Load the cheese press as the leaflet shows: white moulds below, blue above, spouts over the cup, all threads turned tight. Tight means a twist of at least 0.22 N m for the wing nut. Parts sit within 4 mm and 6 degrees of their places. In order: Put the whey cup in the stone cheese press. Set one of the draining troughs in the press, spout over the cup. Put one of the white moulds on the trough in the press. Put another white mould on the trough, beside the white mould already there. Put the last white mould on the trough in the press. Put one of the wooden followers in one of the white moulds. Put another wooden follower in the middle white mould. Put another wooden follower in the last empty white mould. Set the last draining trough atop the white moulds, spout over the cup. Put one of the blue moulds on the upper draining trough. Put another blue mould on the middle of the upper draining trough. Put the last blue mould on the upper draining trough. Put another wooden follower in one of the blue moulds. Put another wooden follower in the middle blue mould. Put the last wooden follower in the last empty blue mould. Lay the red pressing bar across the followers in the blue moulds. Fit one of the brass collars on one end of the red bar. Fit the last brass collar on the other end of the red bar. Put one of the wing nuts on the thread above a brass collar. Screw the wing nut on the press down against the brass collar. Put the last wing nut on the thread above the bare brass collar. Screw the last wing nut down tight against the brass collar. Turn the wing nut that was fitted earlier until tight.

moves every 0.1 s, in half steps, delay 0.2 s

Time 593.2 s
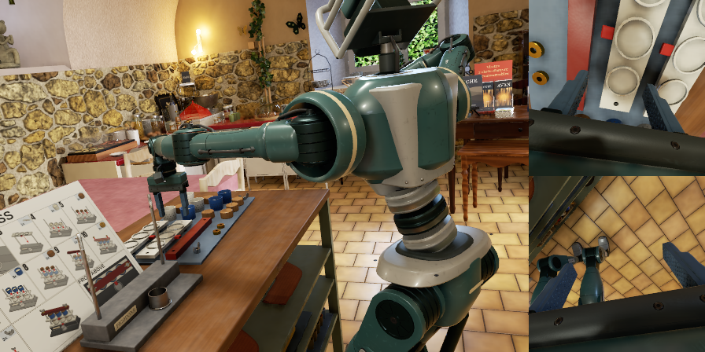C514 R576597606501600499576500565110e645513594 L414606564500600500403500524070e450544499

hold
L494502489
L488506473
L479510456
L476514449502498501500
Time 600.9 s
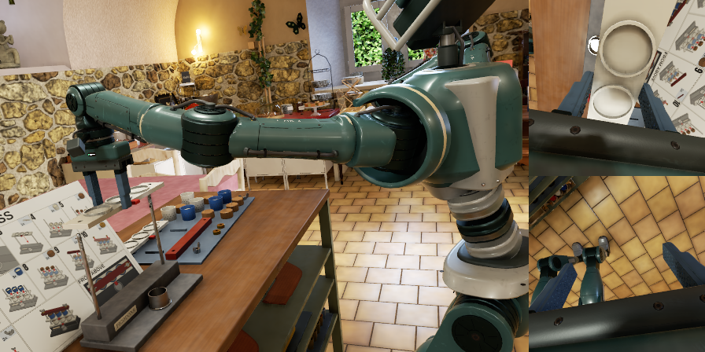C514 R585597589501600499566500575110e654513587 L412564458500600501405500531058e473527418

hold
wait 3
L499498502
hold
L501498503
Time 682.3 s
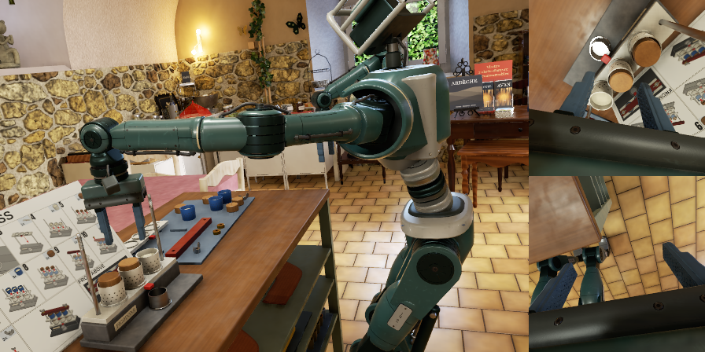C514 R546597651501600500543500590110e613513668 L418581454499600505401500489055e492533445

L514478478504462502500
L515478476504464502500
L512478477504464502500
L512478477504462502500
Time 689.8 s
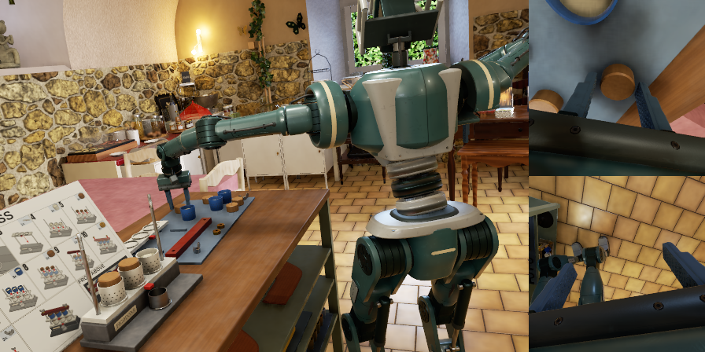C514 R655597639500600499599500516110e708513593 L405618622499599514400500497045e454546559

hold
L500500500500500500493
L500500500500500500504
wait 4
L498478499
L498454499
Re500500500 L500426500e498472490
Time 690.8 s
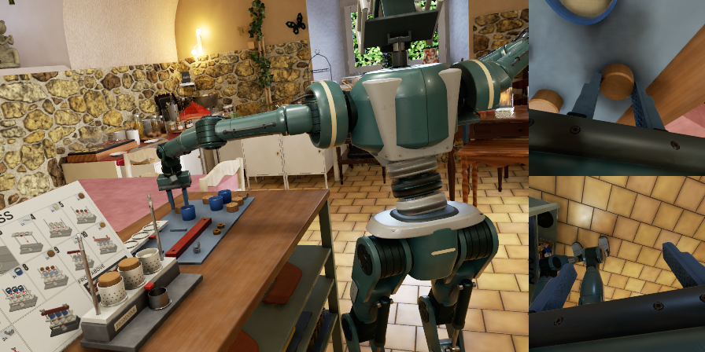C514 R655597639500600499599500516110e708513593 L405618622499599514400500497039e454546559

L502412501
L500398500
L499396497
L500392500
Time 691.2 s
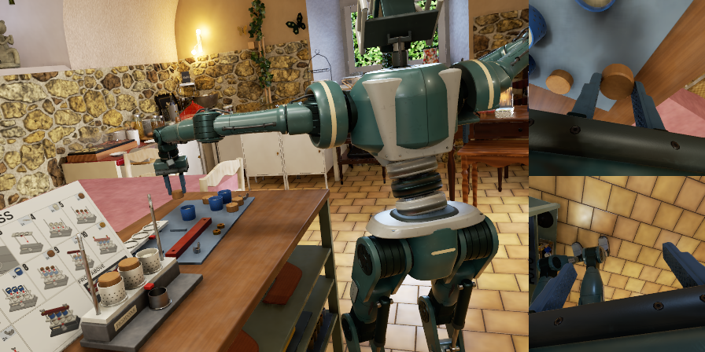C514 R656597639500600499599500516110e708513593 L405602622499599515400500497039e453541556

L500390500
L500390500
L503396497
L518416488
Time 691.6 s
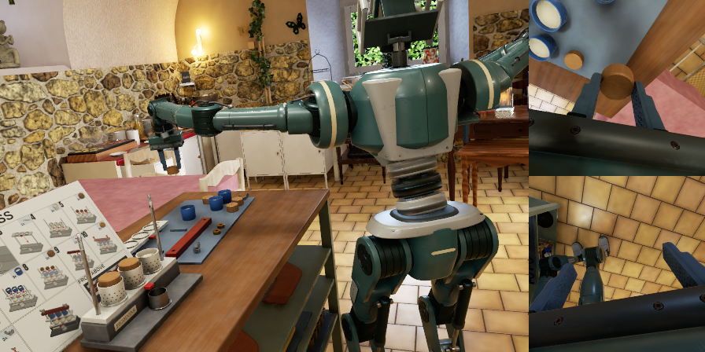C514 R655597639500600499599500516110e708513593 L405579622499599515400500497039e453535556

L532440477
L538468473
L536488476
L523500486
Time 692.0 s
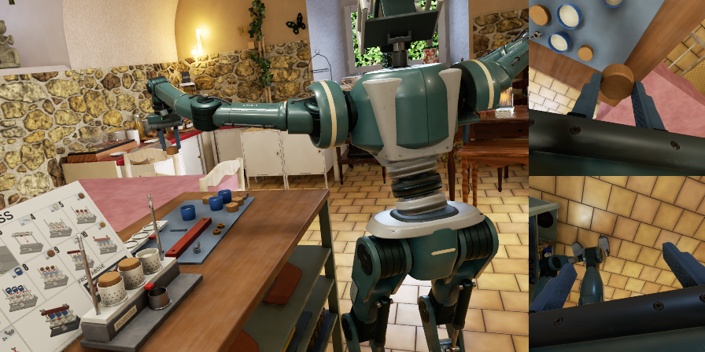C514 R656597639500600499599500516110e708513593 L410563619499599515400499497039e454531555

hold
hold
hold
hold
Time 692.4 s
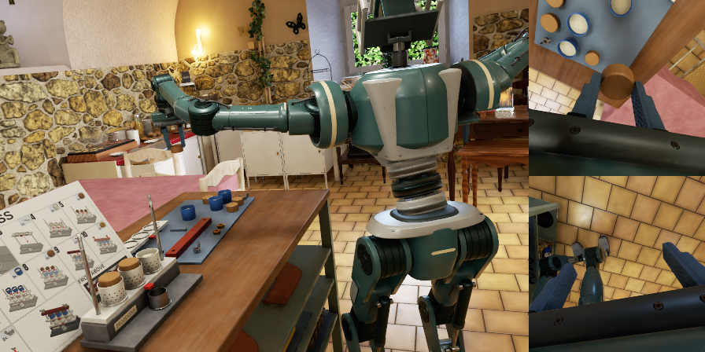C514 R656597639500600499599500516110e708513593 L414562616499599515400500497039e453533549

hold
B498501506
B493502517
L499500497500498500500 B488504531
B483506543
B478507554
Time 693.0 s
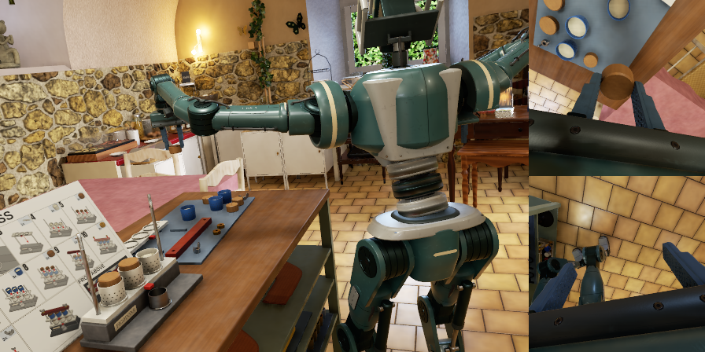C514 R653597639500600499598500518110e706513595 L412562612499599514400500495039e452533546

B475508562
B472509571
B470509576
B468509579
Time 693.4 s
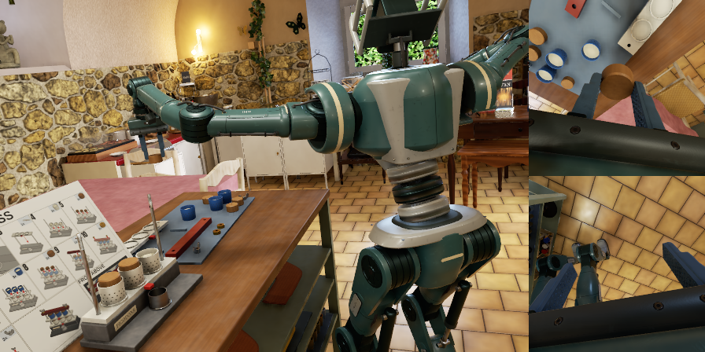C514 R637597639500600499595500532110e696513603 L402562576497599514402500480039e452533517

B468509580
B469509579
B471509575
B473509570
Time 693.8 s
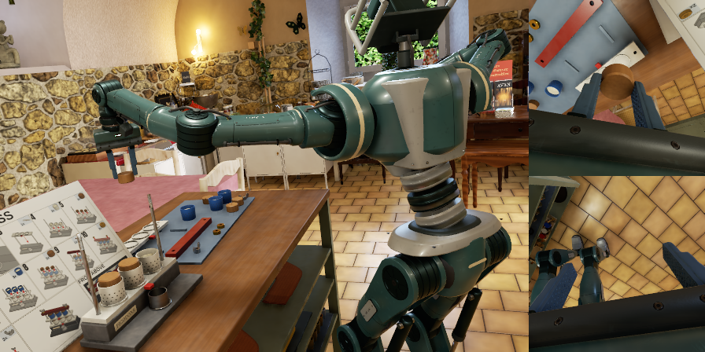C514 R613597634501600499585500553110e678513612 L398562520494599513409500458039e460533473

B476508561
B479507552
B484505541
B488504530
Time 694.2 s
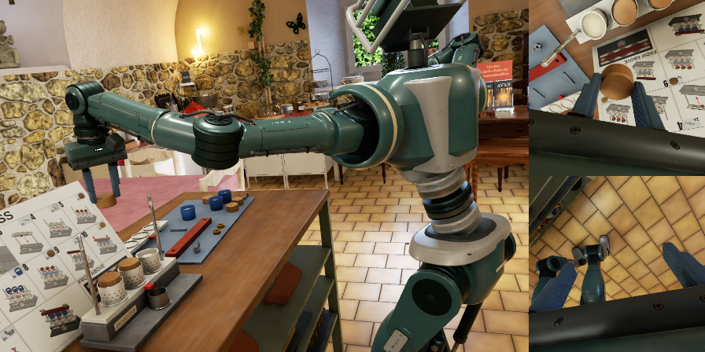C514 R591597624501600499572500569110e660513617 L405562469491599512420500441039e475533436

B494502517
hold
hold
hold
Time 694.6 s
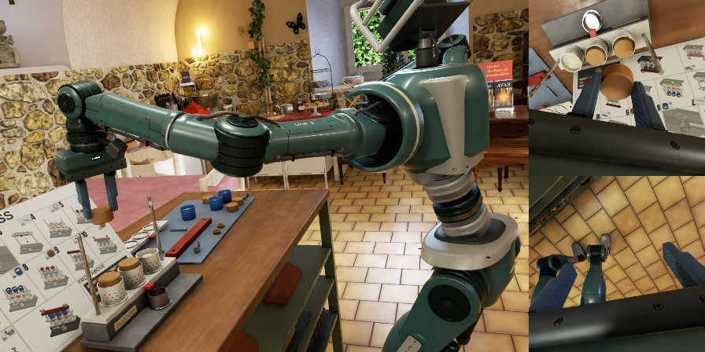C514 R583597619501600499565500576110e652513618 L412562446490599511425500433039e484533420

hold
hold
L502508510500508500500
L504518521500516500500
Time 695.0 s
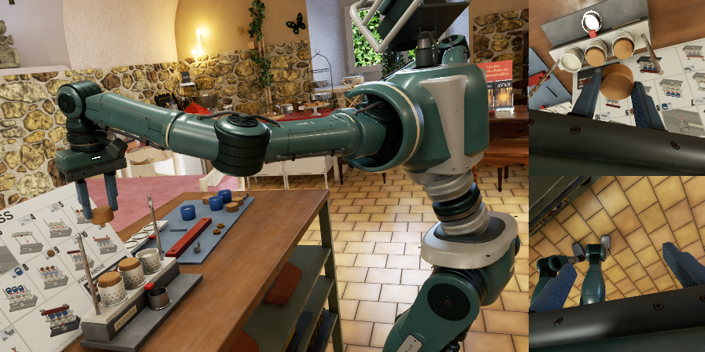C514 R583597619501600499565500576110e652513618 L411562447490599511425500433039e484533421

L506528531500524500500
L509534536500528500500
L511540541500532500500
L509540545500534500500
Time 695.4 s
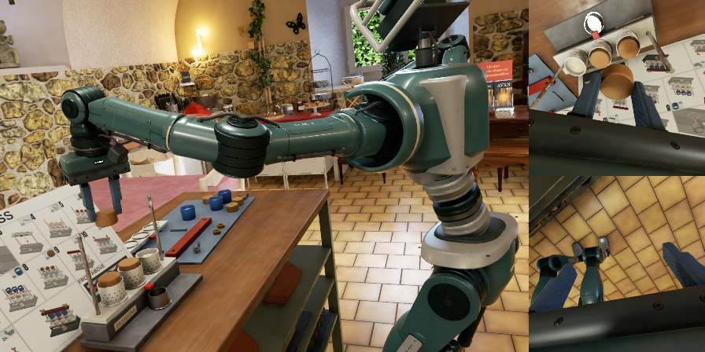C514 R583597619501600499565500576110e652513618 L412566451491599511419500441039e484534420

L511542546500536500500
L511542546500538500500
L511542546501536498500
L510542548501536498500
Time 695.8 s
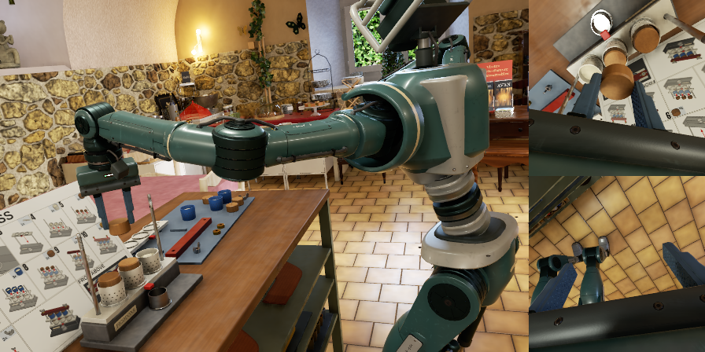C514 R583597619501600499565500576110e652513618 L414574460494599513407500463039e484536421

L511542546500536500500
L510542543500536500500
L510538539502532501500
L507532534502526501500
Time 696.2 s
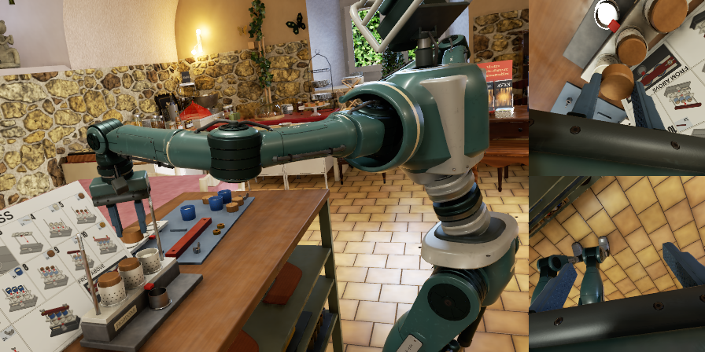C514 R583597619501600499565500576110e652513618 L416583469499599514401500488039e482537424

L507522525500520500500
L504514517500514500500
hold
hold
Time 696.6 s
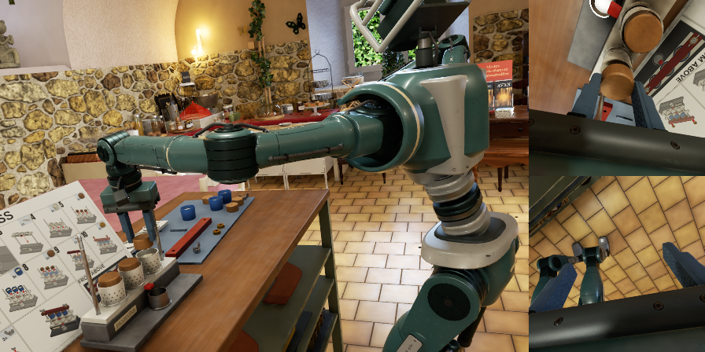C514 R583597619501600499565500576110e652513618 L418590476501599514400500508039e480538427

hold
L499508502
L501516503
L501518503
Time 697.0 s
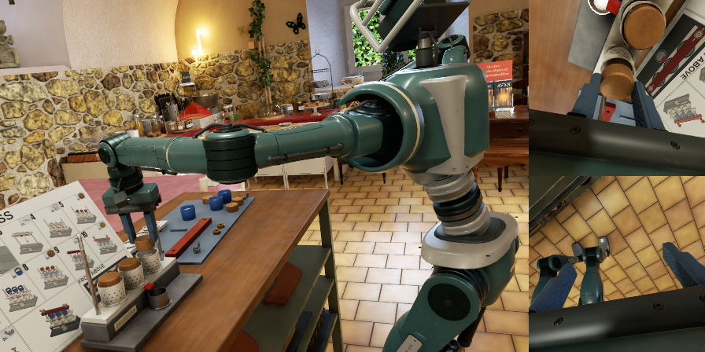C514 R583597619501600499565500576110e652513618 L418591477501599514401500511039e479538427

L500516500
L500516500
L500516500
L500514500
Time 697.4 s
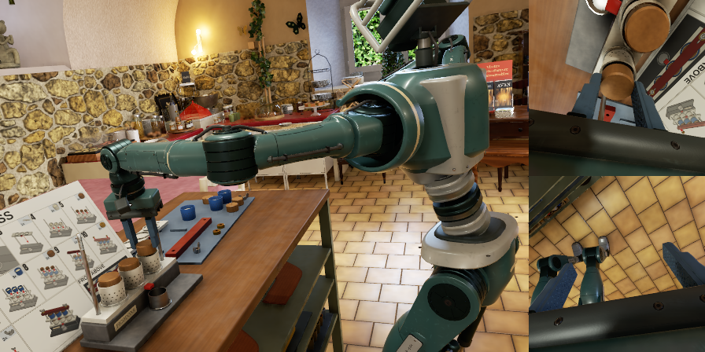C514 R583597619501600499565500576110e652513618 L418594478501599514401500511039e479539427

L500512500
hold
hold
hold
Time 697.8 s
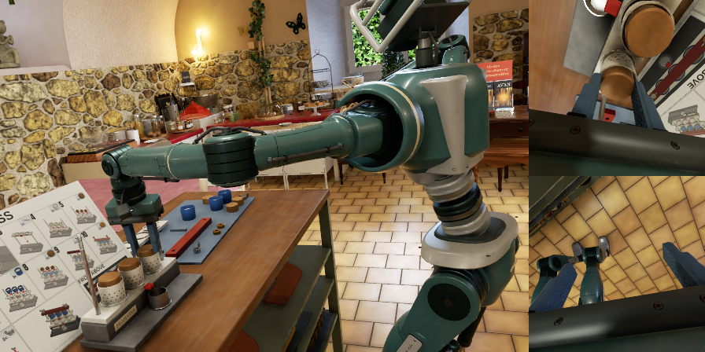C514 R583597619501600499565500576110e652513618 L418597478501599514401500511039e479539427

L500500500500500500512
hold
hold
hold
hold
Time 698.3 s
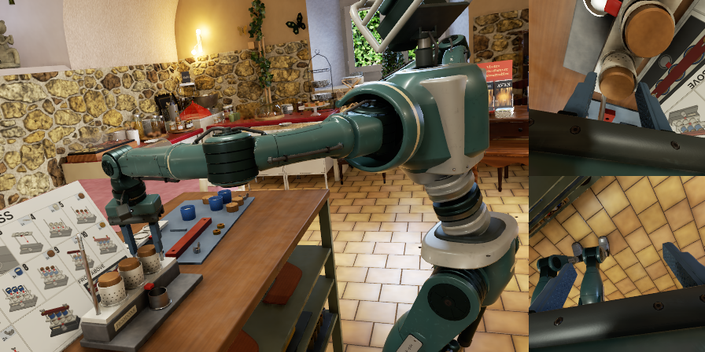C514 R583597619501600499565500576110e652513618 L418597478501599514401500511051e479539427

hold
L500480500500500500519
L499456497498498499500
L494434489496490500500e501476503
L487426479494482499500
L483428469493474501500
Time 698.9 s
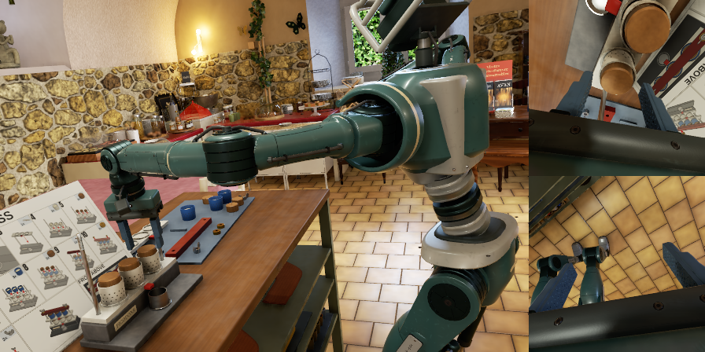C514 R583597619501600499565500576110e652513618 L418593477501599514401500510064e479539427

L481436464491468501500
L479438458490466498500
L478438460488466497500
L482446466490470498500
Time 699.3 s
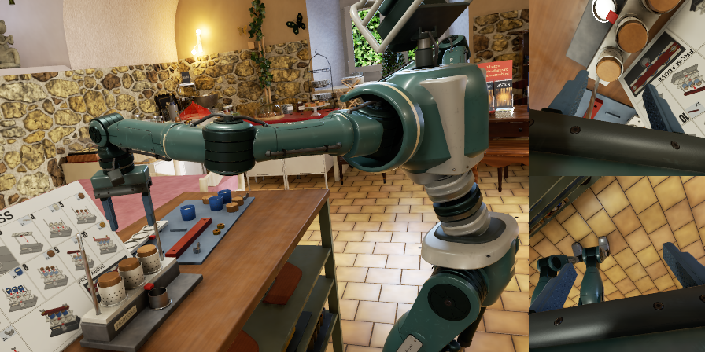C514 R583597619501600499565500576110e652513618 L416580473499600510400500496070e479534428

L487456470492476499500
L490468478494482499500
L493480486496488500500
L496490494
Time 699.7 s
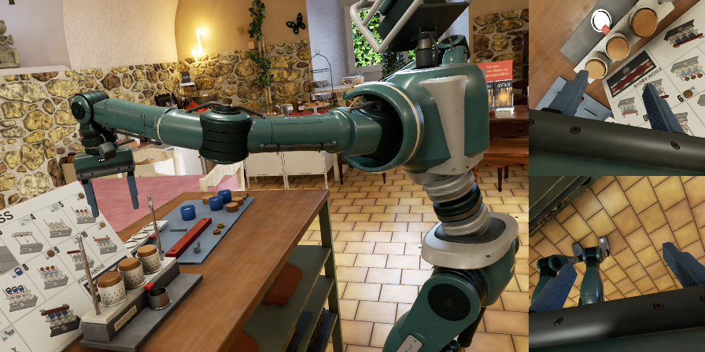C514 R583597619501600499565500576110e652513618 L412568465500600503404500473070e478530433

hold
hold
hold
hold
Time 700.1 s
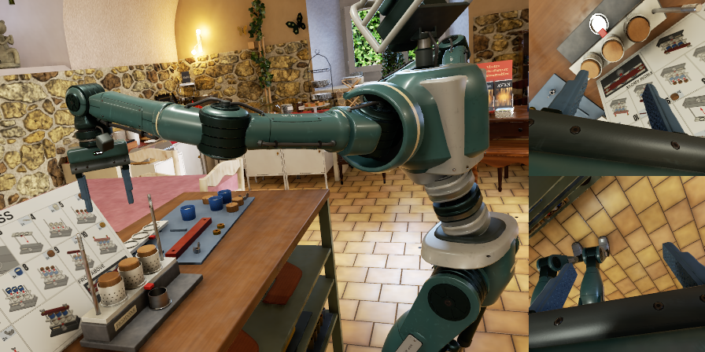C514 R583597619501600499565500576110e652513618 L410564462500600500406500466070e477528434

B500500499
B501501493
B503504481
B505507466
B507509452
B509511441
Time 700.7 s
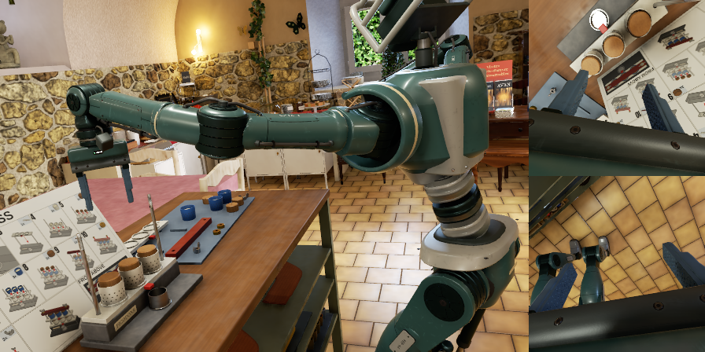C514 R585597619501600499567500574110e654513616 L409564466499600500405500469070e475528436

B511513432
B511514426
B511515423
B511514424
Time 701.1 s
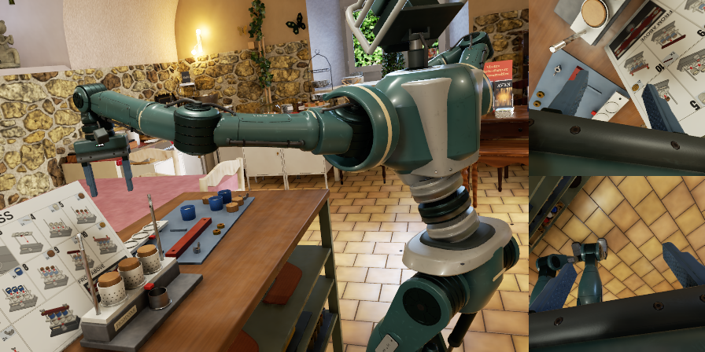C514 R598597618500600499578500563110e666513604 L400564495500600500401500484070e461528455

B512514426
B511513432
B509512440
B507509450
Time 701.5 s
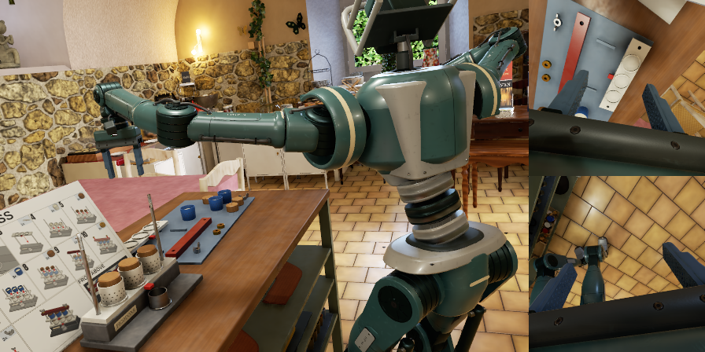C514 R617597613500600499590500544110e680513585 L396564537500600500400500506070e446528485

B505507463
B503504477
hold
hold
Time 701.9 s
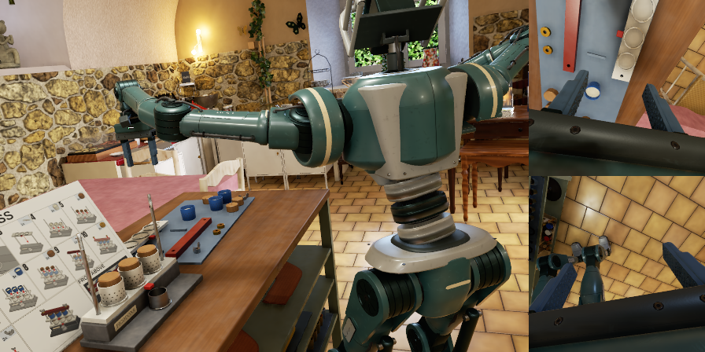C514 R628597608500600499596500530110e686513570 L399564566500600500402500521070e441528507

hold
hold
hold
L497518503
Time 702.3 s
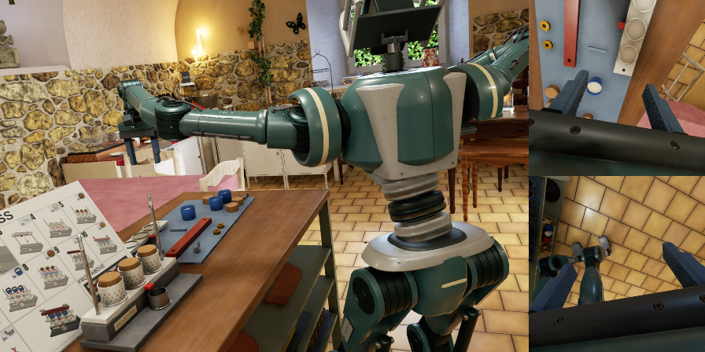C514 R629597607500600499596500528110e687513568 L399564569500600500403500523070e440528509

L492540503
L487564505
L482576507
L481586509
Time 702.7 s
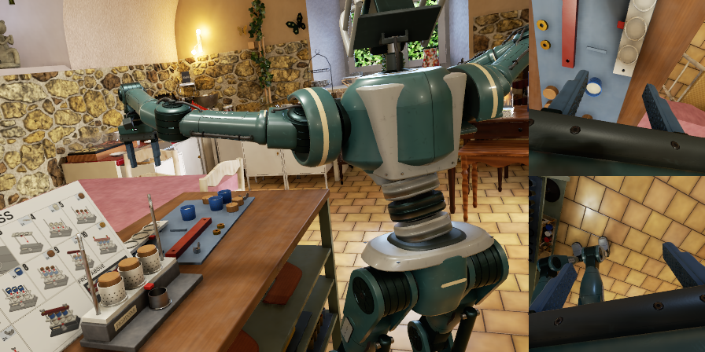C514 R629597607500600499596500528110e687513568 L399568569500600500403500523070e440530509

L481590509
L481594509500500500500
L480592511
L483582510500500500500
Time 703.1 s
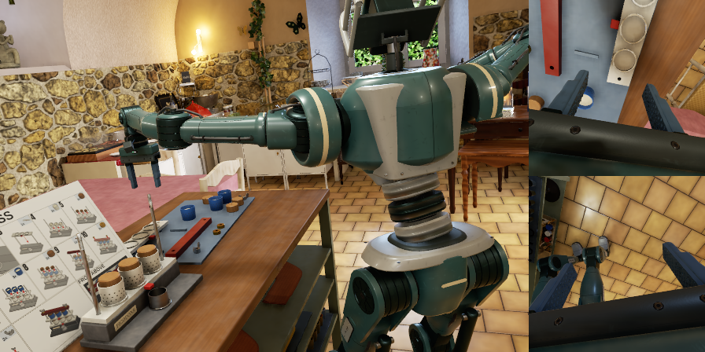C514 R629597607500600499596500528110e687513568 L395585571500600500403500523070e440535511

L484568506
L490548504
L494530504
L497514503
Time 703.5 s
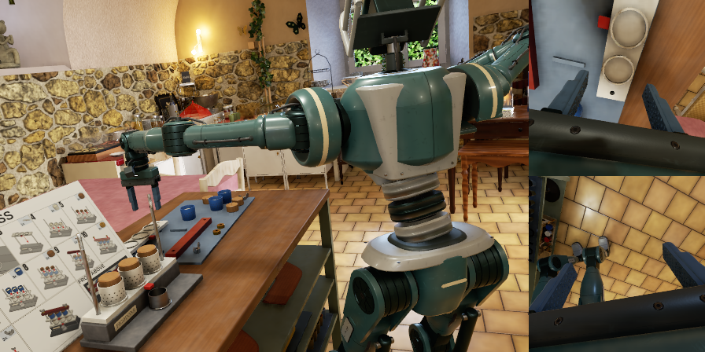C514 R629597607500600499596500528110e687513568 L391603573500600500403500523070e441541517

hold
hold
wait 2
L495502485
L493506466
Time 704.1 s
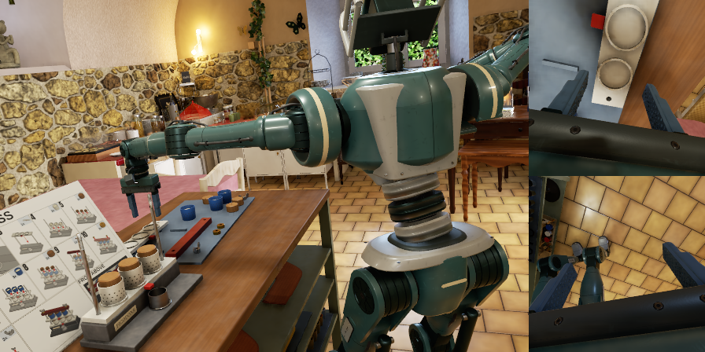C514 R629597607500600499596500528110e687513568 L390607573500600500403500523070e441543519

L489510450
L486514440
L482518429
L482524425
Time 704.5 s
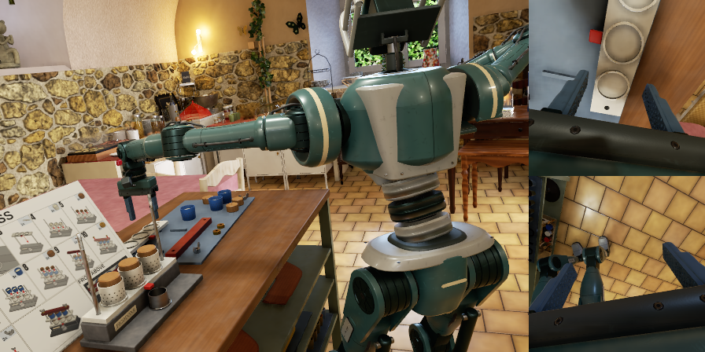C514 R629597607500600499596500528110e687513568 L389608567500600500403500523070e440543513

L489532450
L496538479
L500534496
L500528500
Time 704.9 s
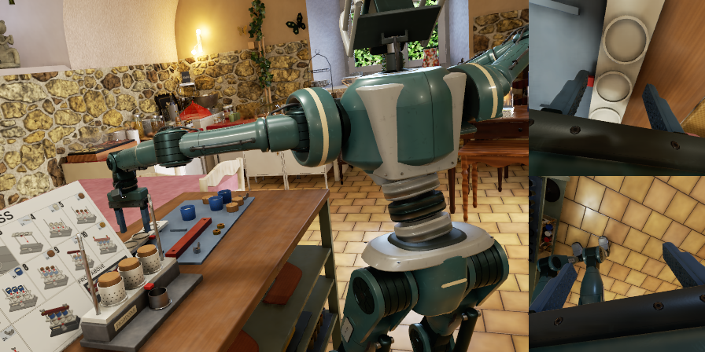C514 R629597607500600499596500528110e687513568 L386613554500600500403500523070e438544502

L500520500
L500512500
L500506500
hold
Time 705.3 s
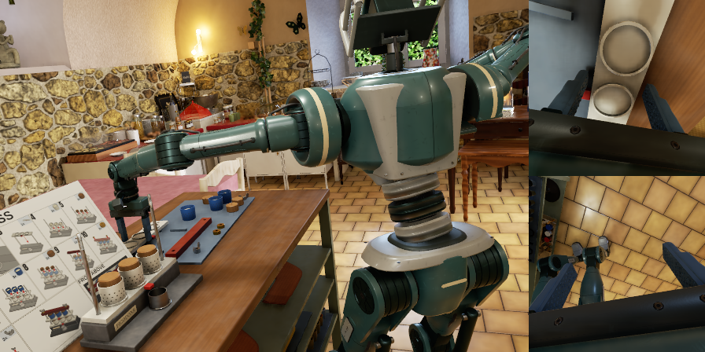C514 R629597607500600499596500528110e687513568 L386618553500600500403500523070e439546503

hold
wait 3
L499498497
hold
hold
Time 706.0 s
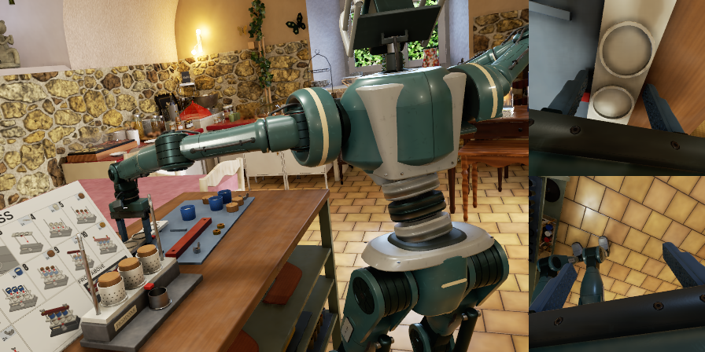C514 R629597607500600499596500528110e687513568 L386619553500600500403500523070e439546503

hold
L500500500500500500479
hold
hold
hold
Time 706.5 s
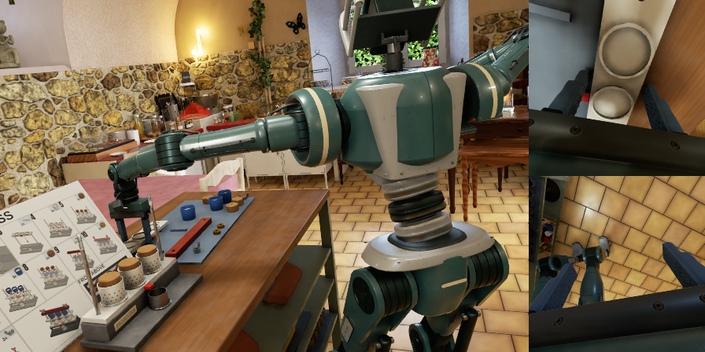C514 R629597607500600499596500528110e687513568 L386619553500600500403500523069e439546503

hold
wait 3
L500480500
L500454500
L500428500
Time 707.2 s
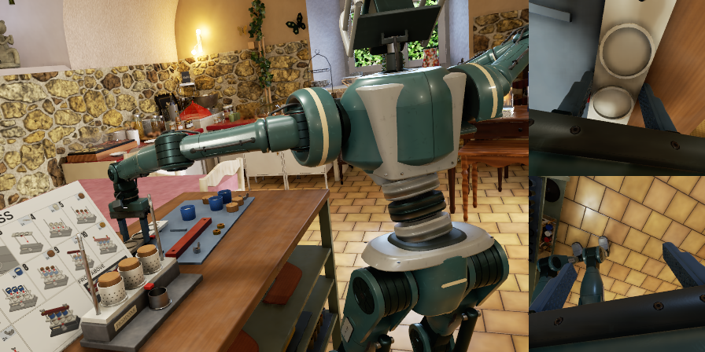C514 R629597607500600499596500528110e687513568 L386619553500600500403500523058e439546503

L501410503
L500398500e501470494
L500392500e501468498
L500390500e501468503
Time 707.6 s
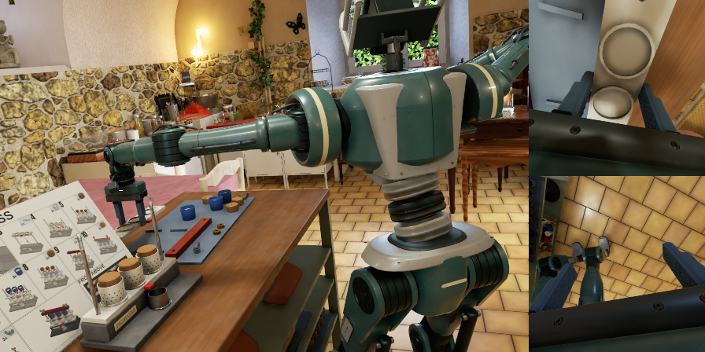C514 R629597607500600499596500528110e687513568 L386604553500600500403500523058e438543500

L500390500
L502390501
L502390501
L500390500
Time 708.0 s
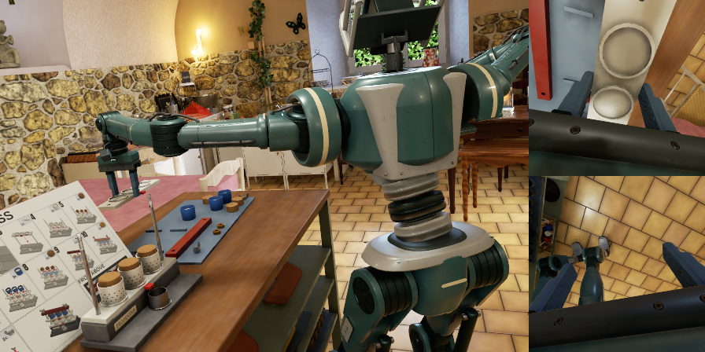C514 R629597607500600499596500528110e687513568 L385584553500600500403500523058e438536500

L504394500
L526410489
L551428478
L563458468e497500431
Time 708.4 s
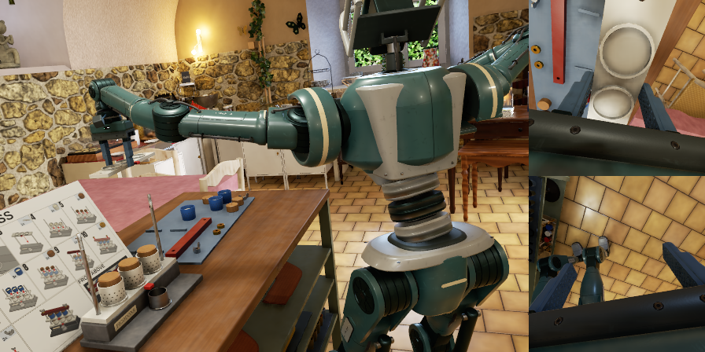C514 R629597607500600499596500528110e687513568 L386558553500600500403500523058e440529506

L566484467e500502424
L557502472e501504435
L548504479e503504451
L528504490e501502477
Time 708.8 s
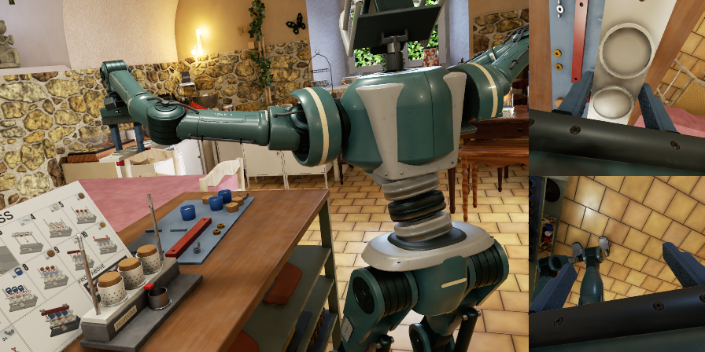C514 R629597607500600499596500528110e687513568 L397551547499600500403499523058e440528494

Le501500494
hold
hold
B500500501
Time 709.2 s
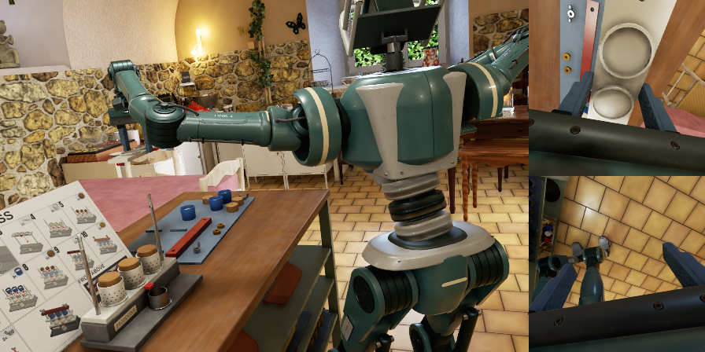C514 R629597607500600499596500528110e687513568 L404552545500600500403500523058e440528488

B497499508
B492498520
B486497534
B480495547
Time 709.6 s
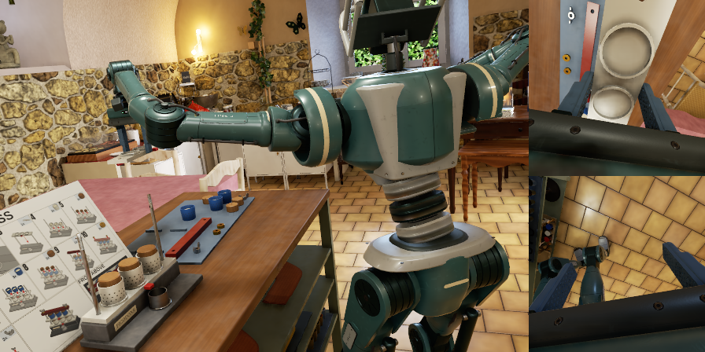C514 R628597608500600499596500530110e686513569 L403552542500600500402500522058e440528487

B476494558
B472493568
B470492575
B469491577
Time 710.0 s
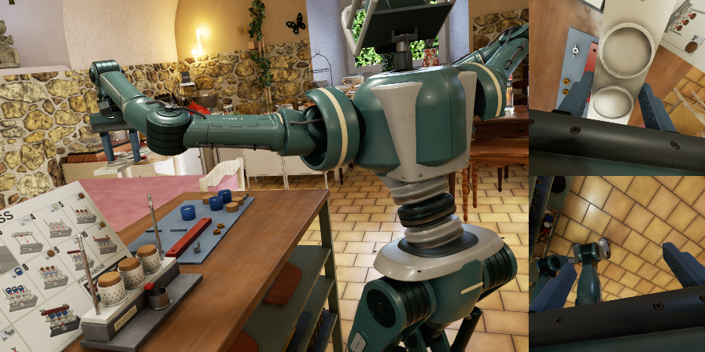C514 R617597606500600499590500543110e681513576 L404552510500600500400500507058e447528463

B469491576
B470492574
B473493566
B477494558
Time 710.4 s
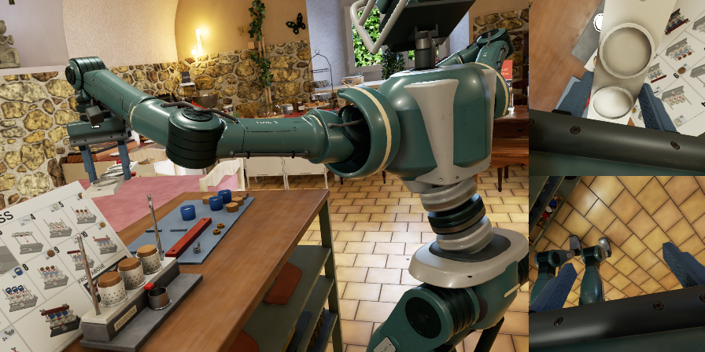C514 R600597602501600499579500562110e669513586 L414552460500600500401500485058e466528425

B481495548
B486497535
B492498521
hold
